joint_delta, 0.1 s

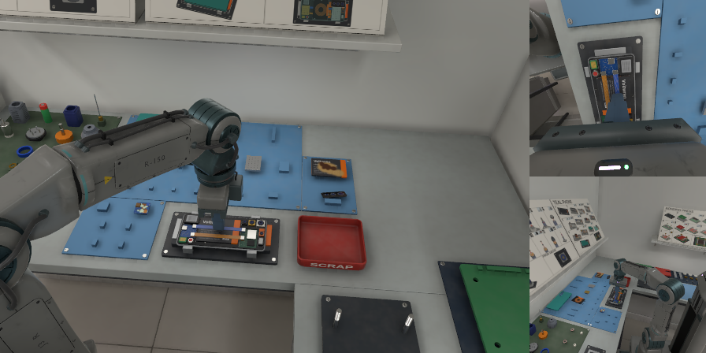R joints 80 -12 33 110 7 80 -129, 310 -209 35, 0 0 -100, 99 -17 0, 0. Torso joints 159. Base. Camera -253 -221 666, 73 -9 -67, -10 -99 3

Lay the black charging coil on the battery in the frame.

R498502504494499503506501 B500500500
